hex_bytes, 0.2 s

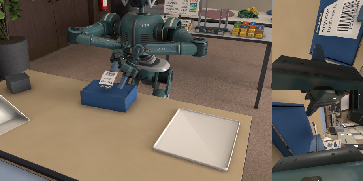R -132 541 1319, -32 34 -88, -12 -94 -32, 0. L -84 586 1219, -45 86 -24, 30 39 87, 0. Base. Camera 709, 0 45 89, 100 1 0

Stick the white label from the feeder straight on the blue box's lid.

7D675385F800800800FFF800800800800800800FFC800800800
